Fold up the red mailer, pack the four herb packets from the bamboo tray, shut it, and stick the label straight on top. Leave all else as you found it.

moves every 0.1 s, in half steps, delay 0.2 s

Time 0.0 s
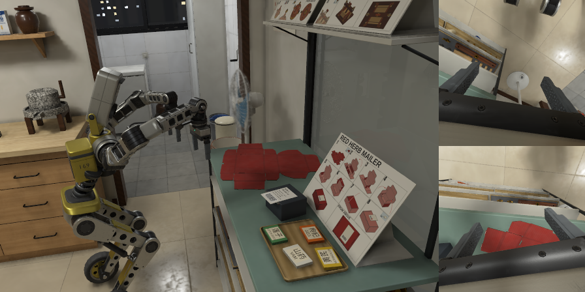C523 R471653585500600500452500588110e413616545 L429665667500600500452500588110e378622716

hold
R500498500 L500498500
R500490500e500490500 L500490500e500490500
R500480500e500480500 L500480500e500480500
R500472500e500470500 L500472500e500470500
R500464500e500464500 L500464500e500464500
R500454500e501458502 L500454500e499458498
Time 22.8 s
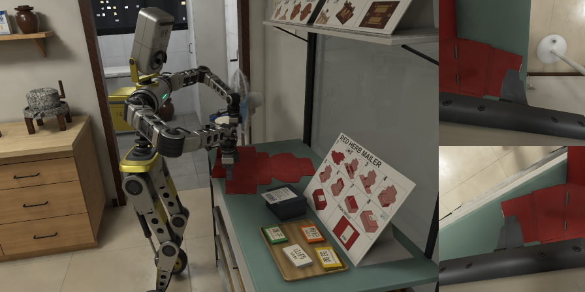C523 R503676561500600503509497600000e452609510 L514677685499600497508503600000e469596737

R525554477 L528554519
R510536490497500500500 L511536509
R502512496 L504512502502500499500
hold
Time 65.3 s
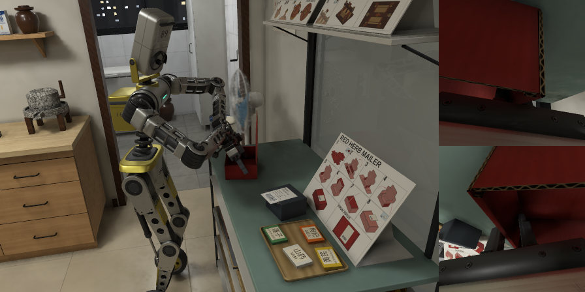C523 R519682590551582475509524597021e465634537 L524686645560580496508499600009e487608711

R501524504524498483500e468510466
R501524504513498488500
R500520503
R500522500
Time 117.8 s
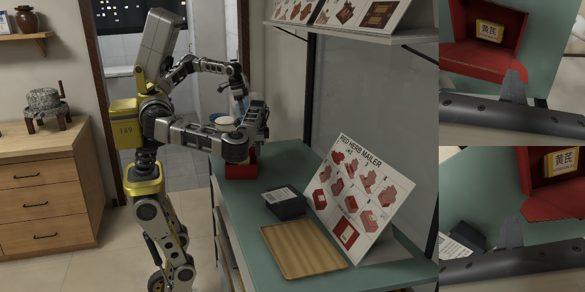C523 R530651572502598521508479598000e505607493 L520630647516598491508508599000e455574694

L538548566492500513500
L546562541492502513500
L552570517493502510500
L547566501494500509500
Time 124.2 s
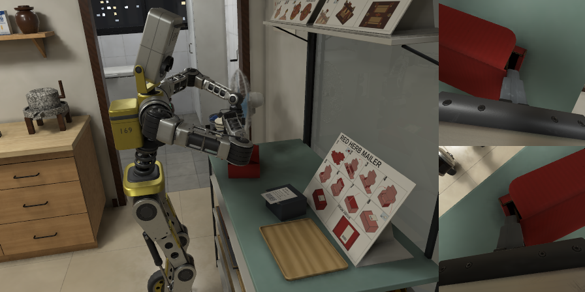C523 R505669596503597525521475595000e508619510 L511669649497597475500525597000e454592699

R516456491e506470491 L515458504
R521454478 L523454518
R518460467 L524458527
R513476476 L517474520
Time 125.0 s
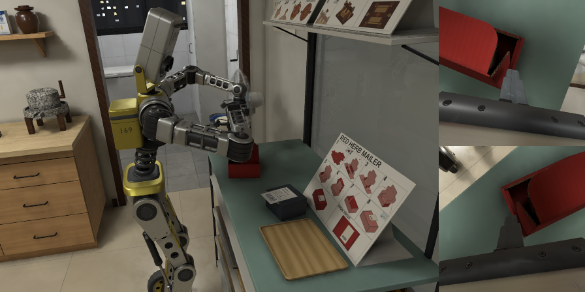C523 R509658591503597526521474594000e509612505 L516657653497597474501526597000e454588698

R517486483522494499500 L503464515506542491500
R547484491530492498500 L506434498509558489500e506468491
R576488507533490498500 L507418475512570486500e518456480
R596500520535488497500 L507428458511578487500e526462474
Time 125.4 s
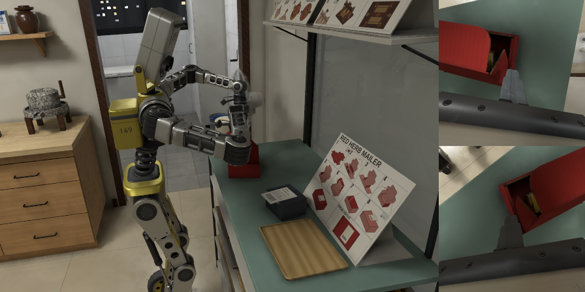C523 R512656589502593536518464592000e506613499 L516652655497597478522523595000e454587698

R599514532532488497500 L503450446507580493526
R584536548529490496500 L499476434505580497500
R563558561526492496500 L494498423506578498540
R545574566525494497500 L486518412506578498533e549498455
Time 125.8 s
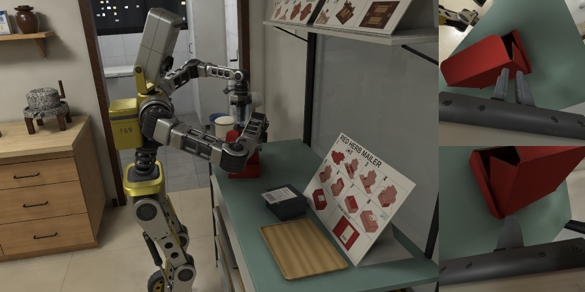C523 R534658595500580560509441580000e504620497 L517638643494599488577513562026e462580691

R531576567526496499500 L482530410506576498520e550500449
R512560555528498497500 L483530428506572501500e542504455
R498538538526498499500 L489524457506564501500
R495516521516498498500 L495512479503538500500
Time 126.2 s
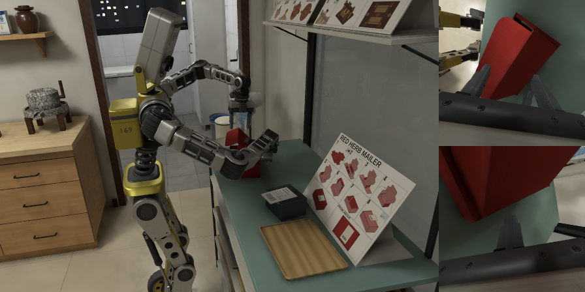C523 R541673608498567574505426567000e502632508 L514643625490599498599510510073e472580680

L498504494
L500500500500502500500
hold
hold
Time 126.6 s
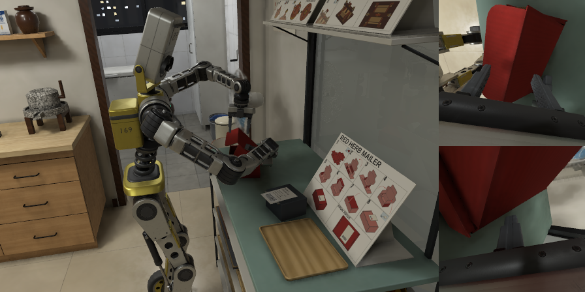C523 R541675611498562579504421562000e500635509 L513645622490599501599510493073e474581678

R491504501 L493522500500498500496
R484508502 L486542500500498500493
L487542502
L491532501499500498494
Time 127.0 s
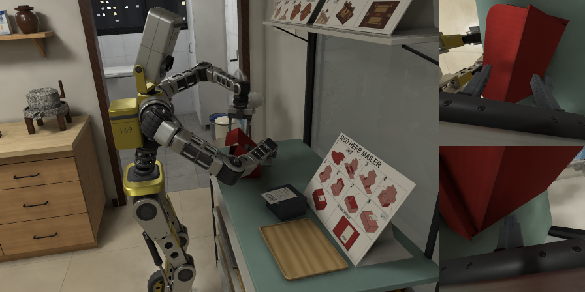C523 R539676611498562579504421562000e500636508 L511649622490599501599510493066e474583678

L494532502500500486500
R500500500 L494536502499500471493e482504523
L496536501497500458500e473500531
L498530501496500449490
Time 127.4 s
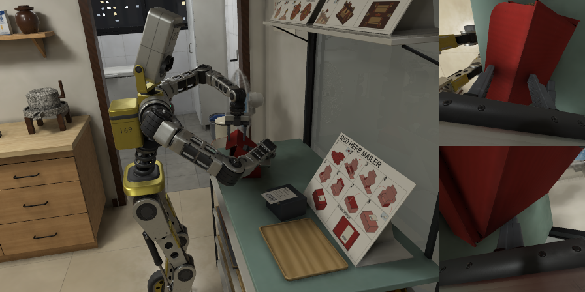C523 R539676611498562579504421562000e500636508 L510655622497600501600503493053e474585680

L501526502498500445492
L503524500497500448500
L502524499496500456500
L497526500498500467500
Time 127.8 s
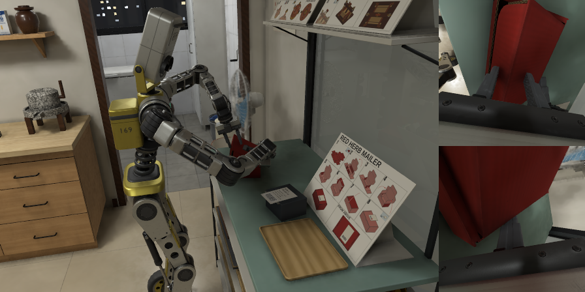C523 R539676611498562579504421562000e500636508 L509663623538592498592462494045e467588688

L496528501499500474500
L496526501500500483511
L491518501503500510500
L487510502504500539500
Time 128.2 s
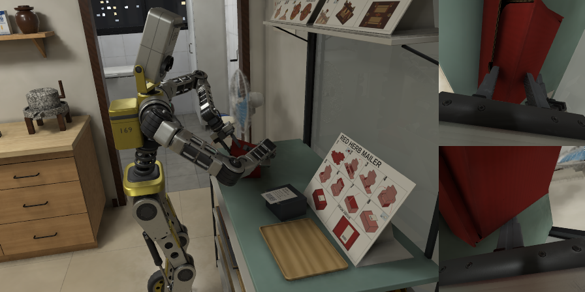C523 R539676611498562579504421562000e500636508 L508668622556583496583444495056e465596691

L485512503504500556500
L484516502504500561500
L490518500504500556500
L494520499502500548500
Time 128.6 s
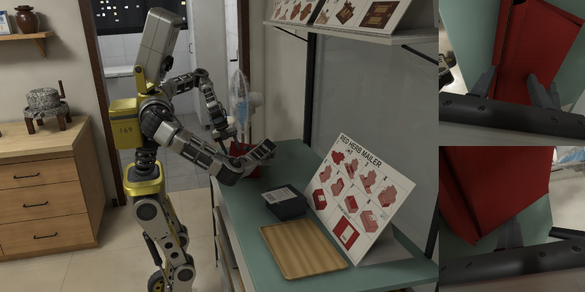C523 R539676611498562579504421562000e500636508 L505671623523597499597477493056e469590686

L497518500501500529503e519506479
L497516500
hold
hold
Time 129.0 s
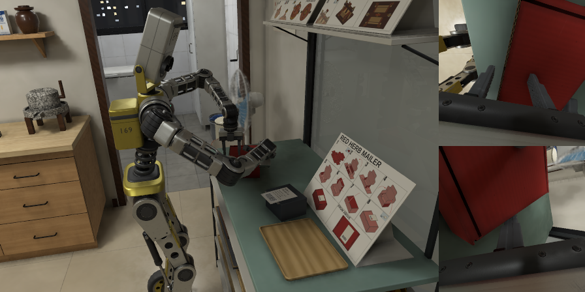C523 R539676611498562579504421562000e500636508 L504674623501600500600499493059e473591682

hold
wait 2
R532484490494490482512 L500480500498494501492
R559468475488480462530 L501452504496486501469
R551462451481470450500e519452479 L501436519492472496500
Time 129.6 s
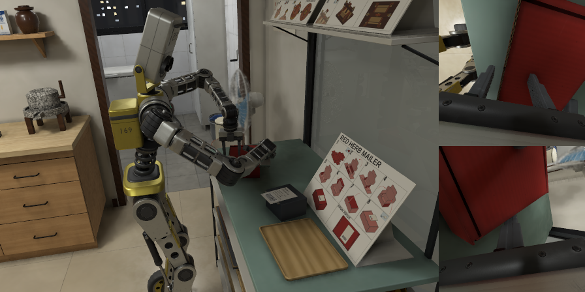C523 R539676611498562578502422562000e501635509 L504673623501600500600499494054e473590682

R527466424475464441516 L497436534488460494482
R504466399472462441500 L496450552487454495500
R488468383472460444503 L495466565486456498490
R480468376471458449500 L495476572486460498500e424498549
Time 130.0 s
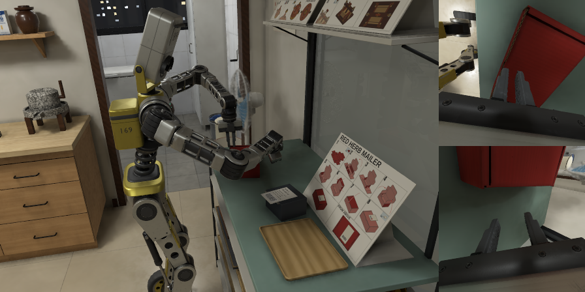C523 R548668598508573568458440568046e502625498 L504660628505600493598496518010e462586692

R478468376469458453500 L495480575487462499500
R478468376469458456500 L495482575487462499500
R479468375468458459500e445446419 L495482575487462499500
R478468373465456461500 L495480575486462500500
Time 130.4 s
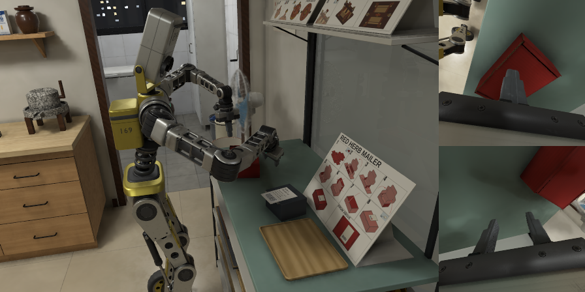C523 R545662574518581557426473561049e496618483 L503656642509599486590498544000e449586701

R476468374462454464500 L495480575486462500500
R476470374460452465500 L495480575485464503500
R480472376458450466500 L494480573483462504500
R482488390456448470500 L494482571483460504500
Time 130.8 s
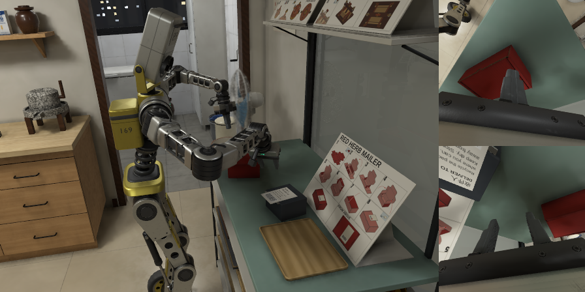C523 R539654544528588539406517530049e477605463 L502651660514596477571506570000e429590708

R485510410453448472500 L496482567481458504500
R490540441456454477500 L499486550479456505500
R497556468466462483500 L498492531480458507500
R501540487480478492500 L500496514487474507500
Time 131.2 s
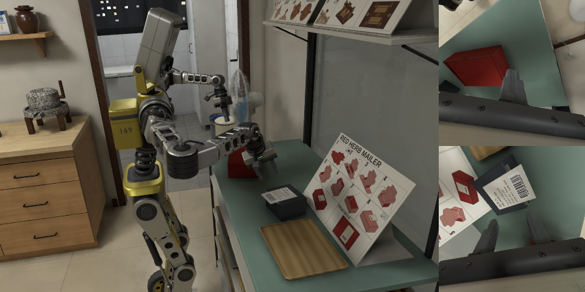C523 R535653522537590522410541483049e465600457 L501646675520593469546519587000e419593709

R500514497493494497500
L500500500500500500500
hold
R500506500
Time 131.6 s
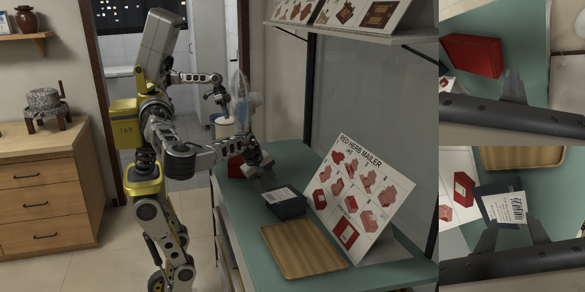C523 R535660519539591516416542466049e466601457 L501646678522591465531527591000e418593709

R504532502
R505558504
R507562503
R508552504
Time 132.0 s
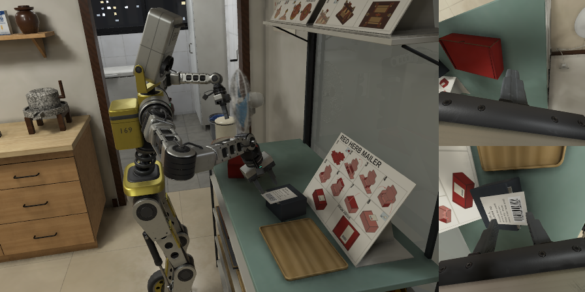C523 R535665519539591516416542467049e467603457 L500646678522591465531527591000e417593709

R511524505
R513498508500500500490
R512484503
R507482503500500500473
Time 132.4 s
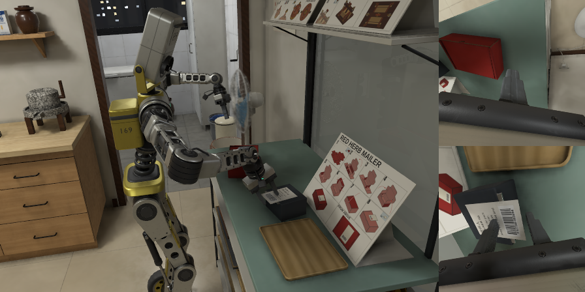C523 R537673520539591516416542467049e470606459 L501646678522591465531527591000e417593709

R511482505
R501490502500500500478 L503502500
R493490497
R489492495
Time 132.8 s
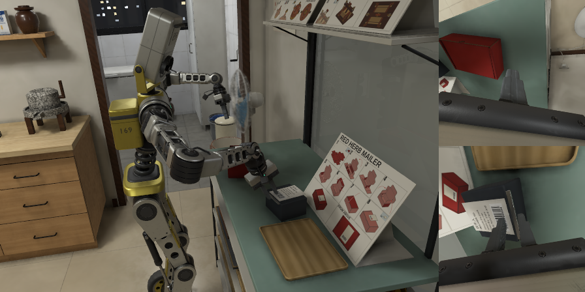C523 R539670521539591516416542467007e470605459 L501646678522591465531527591000e418593709

R492498496
R499498498
R507486503
R515472507
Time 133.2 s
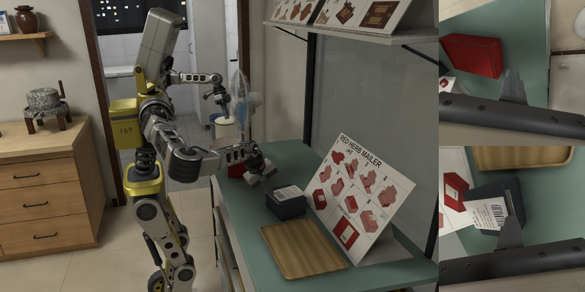C523 R537668520539591515416542467000e469604458 L501646678522591465531527591000e418593709

R521460509
R527452510
R532446514
R532444514e527494513
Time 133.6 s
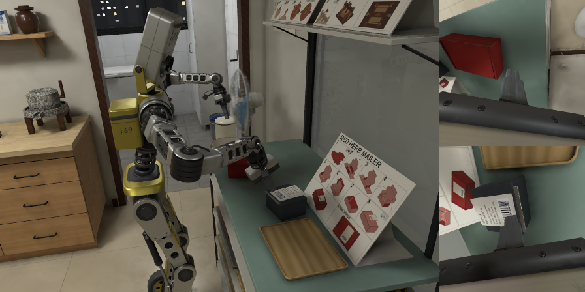C523 R541662521539591515416542467000e472604460 L501646678522591465531527591000e418593709

R532442514e528492515
R530442511e529490516
R521444509 Le502498499
R512448506
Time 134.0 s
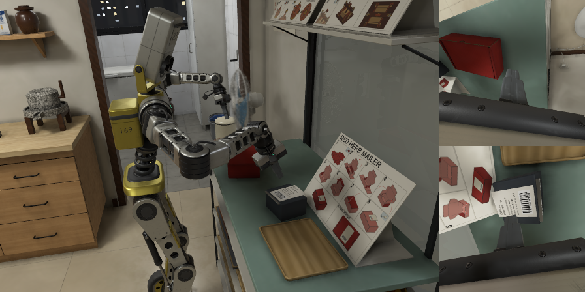C523 R548649524539591516416542467000e478603463 L501646678522591465531527591000e418593709

R504468502
hold
R500500500
hold
